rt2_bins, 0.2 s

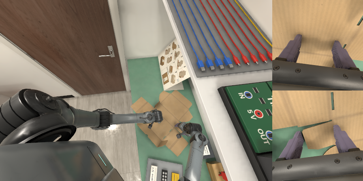R 503 -149 24, -1 8 -100, -2 100 8, 70. L 432 46 17, 21 0 -98, -1 100 0, 70. Base. Camera 199 43 970, 26 29 -92, 75 -67 0

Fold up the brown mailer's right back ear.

0 128 134 126 128 128 128 93 128 128 128 128 128 128 65 128 128 128
